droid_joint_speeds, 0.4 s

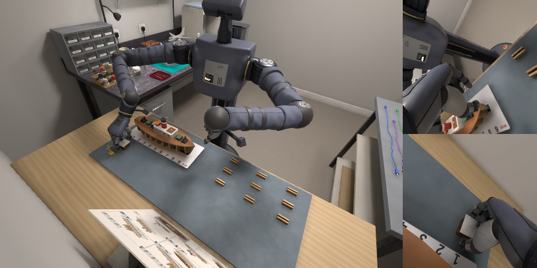R joints 79 57 -93 110 -136 61 -113, 571 -244 30, 3 0 -100, 100 -1 3, 30, tips 15 16 125, 15 79 125, 6 44 74, -10 40 66, -22 39 59. L joints 88 37 -81 86 129 -107 -133, 460 138 160, 1 -38 -93, 100 -5 3, 18, tips 15 -24 124, 15 -70 126, 7 -43 74, -10 -40 66, -22 -40 60. Torso joints 616. Base. Camera 963 327 671, -67 -30 -67, -45 89 6

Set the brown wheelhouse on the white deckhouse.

[0.00, 0.00, 0.00, 0.00, 0.00, 0.00, 0.00, 0.79, 0.000, 0.012, 0.000, 0.000, -0.019, 0.000, 0.000, 0.000, 0.000, 0.000, 0.000, 0.000, 0.000, 0.000, 0.000, 0.00, 0.00, 0.00, 0.00, 0.00, 0.00, 0.00, 0.81, 0.000, 0.000, 0.000, 0.000, 0.000, 0.000, 0.000, 0.000, 0.000, 0.000, 0.000, 0.000, 0.000, 0.000, 0.000, 0.000, 0.000, 0.000, 0.000]
